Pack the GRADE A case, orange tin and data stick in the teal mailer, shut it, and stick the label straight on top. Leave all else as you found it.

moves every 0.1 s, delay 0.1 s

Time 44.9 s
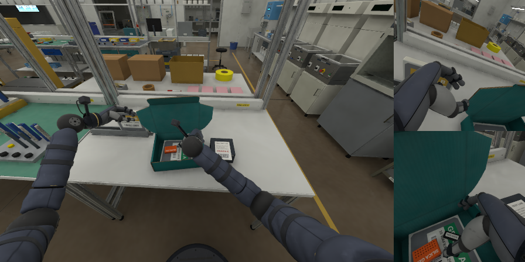C543 R492622360451577541563498578087t515495624i524596626m506598625r490540566l479539559e562623283 L425600376581551529532503405029t515475624i524431625m507431625r490460566l479461560e397610266

R531467485503485508500t500513500i500489500m500488500e548496495
R537473489504485508500t500513500i500488500m500488500e552496488
R543484498504486507500t500512500i500488500m500488500e556494482
R548496506503488506500t500511500i500488500m500488500e557491477
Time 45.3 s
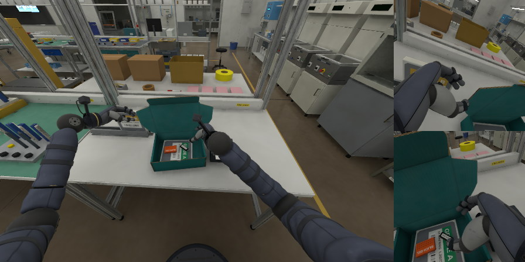C543 R504609354436569534546500589058t515510624i524583625m506583625r490540566l479539559e581621281 L425600376581551529532503405029t515475624i524431625m507431625r490460566l479461560e397610266

R549507513502491506500t500510500i500489500m500489500e552489476
R545514519502492505500t500508500i500495500m500496500
R541514527502492504500t500502500i500497500m500497500
R536508533502492504500m501500500
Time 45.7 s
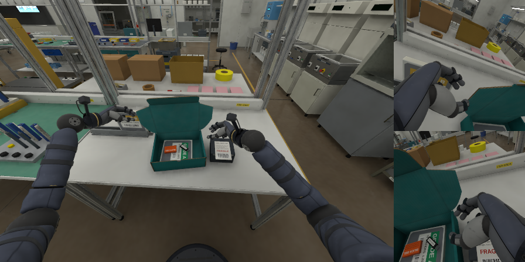C543 R523610359426562526532499595033t515522624i524570625m506570625r490540566l479539559e603617272 L425599376581551529532503405029t515475624i524431625m507431625r490460566l479461560e396610266

R526496539503491505500t500506499i500495499m500496499
R515485543503490506500t500502500i500499500m500499500
R502477543502491506500t501508498i500496499m500496499
R493473538502492505500t500499501i500502501m500501501
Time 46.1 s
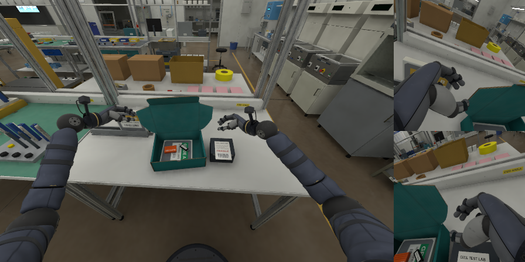C543 R535609375419556517519497598026t515526624i524567625m506568625r490540566l479539559e609608277 L425599376581551529532503405029t515475624i524431625m507431625r490460566l479461560e396610266

R491478528502494503500
R493484518502496502500
R496492508i500501500
Rt500499500
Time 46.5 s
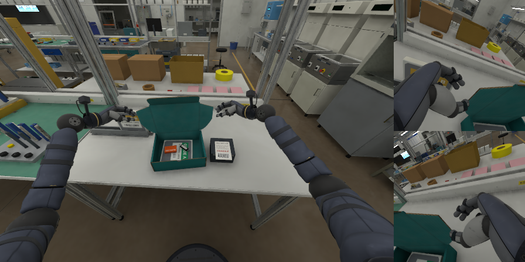C543 R532600387415551511510496599028t515525625i524569626m506569625r490540566l479539559e603602288 L425600376581551529532503405029t515475624i524431625m507431625r490460566l479461560e397610266

hold
hold
R494502499t500506500i500495500m500495500 L506501500t500497500i500503500m500504500
R487504499i500494500 L513503500501500500500t500496500
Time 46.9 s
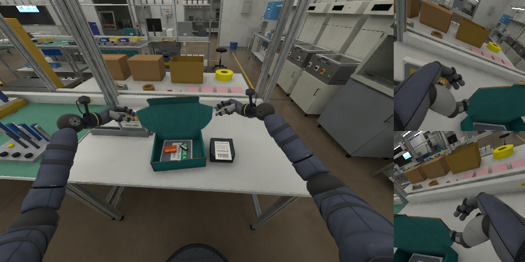C543 R532599388415551511510495599029t515525625i524569626m506569625r490540566l479539559e602602289 L425599376581551529532503405029t515475624i524431625m507431625r490460566l479461560e397610266

R483505498t500507500i500494500m500494500 L518505501i500504500m500505500
R482505498t500506500i500494500m500494500 L518506501t500496500i500504500m500505500
R483505498t500506500i500494500m500495500 L517505501t500497500m500505500
R485504498t500506500i500494500m500494500 L514504500501500500500t499496500i500504500m500505500
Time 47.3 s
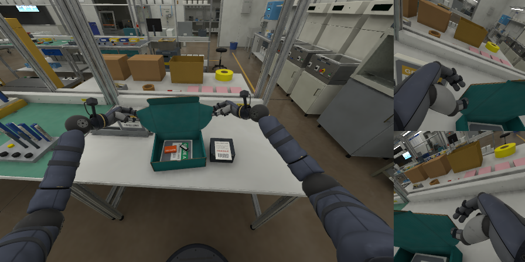C543 R525601387415551511510495599015t515532625i524562626m506562626r490540566l479539559e599604290 L431601377581551529532504405021t516471624i524436625m507436625r490460566l479461560e399612266

R492502498t500506500i500493500m500494500 L509502500t499497500i500504500m500505500
R497500499t500506500i500493500m500494500 Lt500496500i500504500m500505500
Rt500506499i500494499m500494499 Lt500496500i500504500m500505500
Ri499497498m500498498 Lt500496500i500504500m500505500
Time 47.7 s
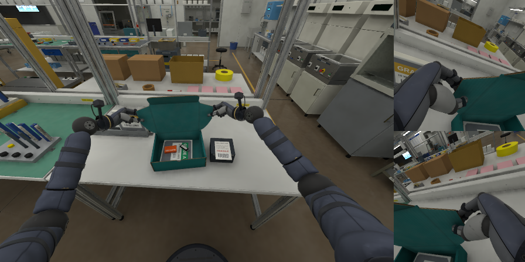C543 R521602387415551511510495599002t515538625i524555626m506556626r490540566l479539559e597605290 L435602377581551529532504405011t515467624i524440625m507442625r490460566l479461560e401613266

Rt501512496i499496498m500496497r500500498l500501499 Lt500496500i500504500m500505500
Rt502518493i498493497m499493496r500500497l501500497 Lt500496500i500504500m499500500
Rt502518492i498492497m499492496 Lt500496500i500504500
Rt502518493i498491497m499491496r500500497l501500497 Lt500501500i500504500m500499499
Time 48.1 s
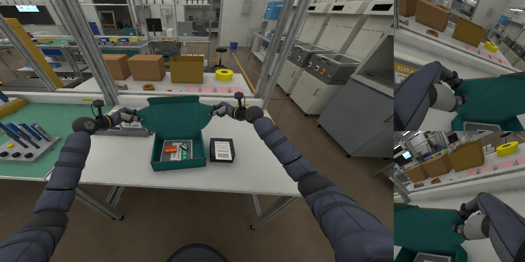C543 R521602387415551511510495599000t515540625i524553625m506555625r490540564l479539558e597605290 L435602377581551529532504405003t515463624i524445625m507446626r490460566l479461560e401613266

Rr500500497 Lt500497499i500501500m500504499
Rl500500498 Lt501491497i499503498m500507497r500499498l500500498
Rr500500497l500500498 Lt502484494i498506497m499509496r500500497l501500497
Lt502483494
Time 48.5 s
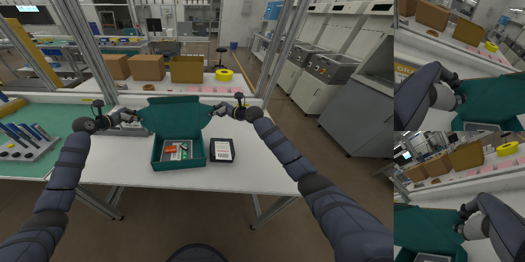C543 R521602387415551511510495599000t514541624i524553626m506555625r490540560l479539555e597605290 L435602377581551529532504405000t515461624i524447625m506446625r490460565l478461559e401613266

Rt503518493r500501497l500501498 Li498506498m499509496r500500497l501499497
Lr500500497
R500500499 L500500499500499500500t502485494l500500498
R500500497499504500500r499501499l500501499 L500500497500496500500i499507497r500500497l500500498
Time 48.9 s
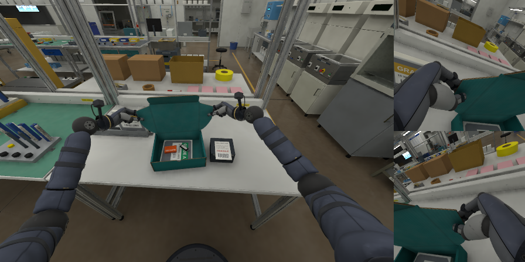C543 R521602387415551511510495599000t515541624i524553626m506554625r490541558l479540553e597605290 L435602377581551529532504405000t515460624i523447625m505446625r491460561l479460555e401613266

R500500494499508500500 L501501495499493500500
R499501492500510500500 L502501492499490499500r499499497l500499498
R499501491500512501500r500501499l500501499e499511490 L503501491500488499500
R498501490499513501500 L504501491500487499500
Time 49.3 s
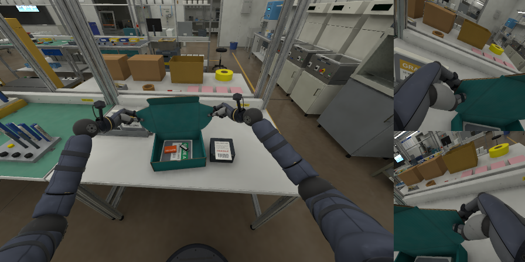C543 R521602385416551519519496598000t515541624i524552626m506555625r490542557l478541552e597608288 L436602375578550537540504409000t515460624i523448625m505446626r490460558l479460553e401615263

R497501490499514500500 L505501491499486499500i499505498m500510495r500499499l500499498
R496501490499515500500 L506501491499485500500
R495501489499516501500m499489495r500501499 L508501491499484500500
R493501488499516501500 L509500491499483499500t502486495m499512494r500499499
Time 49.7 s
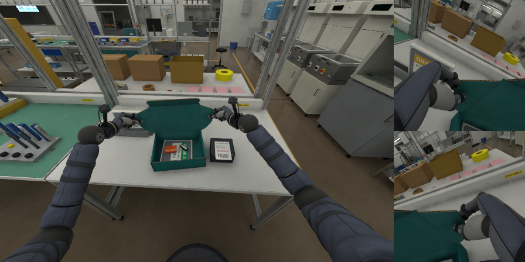C543 R521603382421551535539497592000t514541624i524552626m506556626r490542556l478542551e594614283 L436603372569550552558503419000t514460624i523448625m506445626r490459557l478458551e406621258

R492500488499517501500 L510500490499483499500
R490500489499517501500 L512500491500483499500
R488500489499517500500t505516494m500488494 L514500492500483499500
R487501488499517500500e468510499 L515500492499484499500
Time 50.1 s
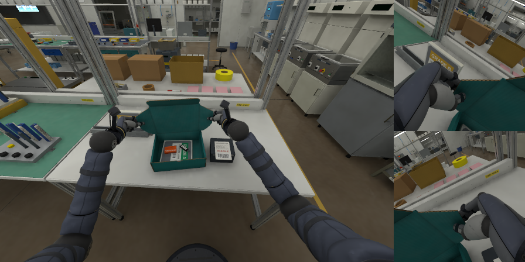C543 R520603378432550553561498579000t513542624i524552626m505556626r490543556l478542551e583622280 L438603369554550567577502436000t514459623i524448625m506445626r490458556l478458551e418629257

R486501489499517500500e474504503 L515501493499484499500e533508505
R485501490499515500500e479498508 L516501494499484499500e524504507
R484501492499514500500e482495511 L517501495499485500500e516500509
R483501492500513500500i497490496e482493512 L517501496499487500500e511498510
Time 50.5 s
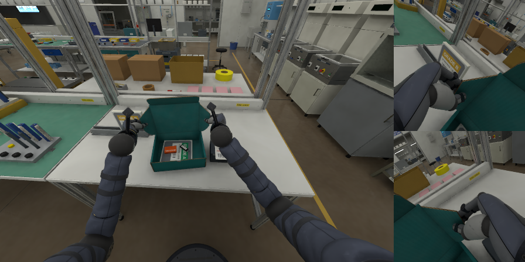C543 R517603374447551568579499562000t515541624i524553626m506555625r490543556l478542551e572624281 L443603366537550578590501457000t515460624i524447625m506447625r490458556l478458551e430632258

R481502492500512500500e479496508 L518502497500488500500e508497510
R479505489502510501500m500492496e477501501 L521505494502490500500e506499504
R479509484503507501500 L523509490504493500500e509504495
R484514480505503500500 L519515485505497500500i498508497m500508496r500499500e506509482
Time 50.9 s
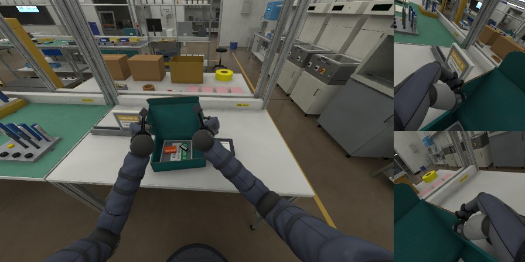C543 R511603371460549578589499546000t516540625i524554626m506553625r490543556l478542551e564623284 L449603364521549585597501475000t516461624i524446625m506448625r490458556l478458551e434632261

R491519479506500500500 L513519481506499500500i498507497e500511472
R496523480507498500500 L508523481507501501500
R498525481507497500500 L506525482507503501500
R500527484506495500500t500517493m499493496 L503527484506505501500
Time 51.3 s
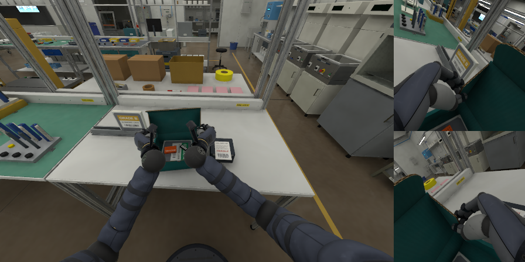C543 R509609363464539585591495541000t517540625i525556627m506553625r490543556l478542551e565628277 L453609357516539591598505481000t516461624i524444625m507447626r490457556l478458551e434636251

R502527487505493500500 L501527486505507502500
R502525489503492499500 L499525489503508502500
R502522493502493498500e518505483 L499522493502507501500e479497480
R499516497 L500515497500505501500
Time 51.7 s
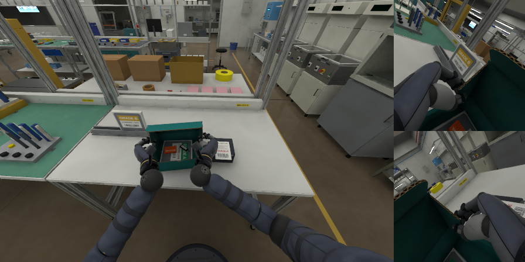C543 R511617357459529586589491545000t515540625i525556626m506553625r490543556l478542551e574631268 L452617351521529593596510475000t515461624i524445625m507447626r490457556l478458551e427637237

R497510499497497499500 L502510500
Li498507498m499510494
hold
Lt501489496i499505499m499508496
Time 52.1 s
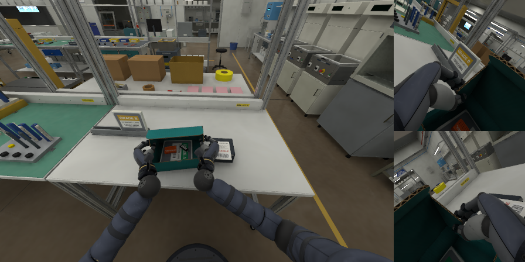C543 R512619356457527586587489547000t515540625i525555626m505553625r490543556l478542551e576632265 L452619349523527594595512473000t515461624i524445625m507447626r490457556l478458551e424636234

L503506501t500496499i499502500m499503499
Rt503518493i496487495m500494497 L503505500t500501500i500499500m499499500
Lt500502500i500498500m500498500
L501505501t500503499i500497499m500497499
L500504499t500504500i499497500m500496500
